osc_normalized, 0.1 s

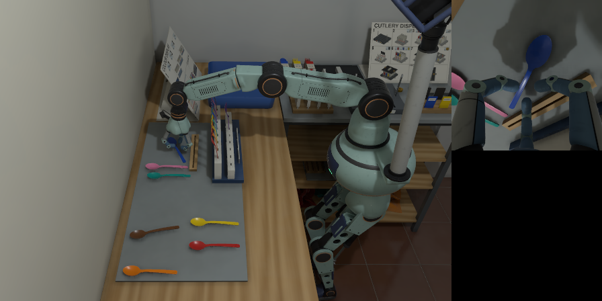R 706 -39 881, 5 1 -100, -94 -35 -5, 28, tips 0 -22 132, 19 11 132, -20 11 133. Base. Camera 531 1266 1973, -1 -76 -65, -100 0 2

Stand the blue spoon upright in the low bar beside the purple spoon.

[0.000, 0.000, 0.000, 0.000, 0.000, 0.000, 0.60, 0.000, 0.000, 0.000, 0.000, 0.000, 0.000, 0.000, 0.000, 0.000, 0.000, 0.000, 0.000]
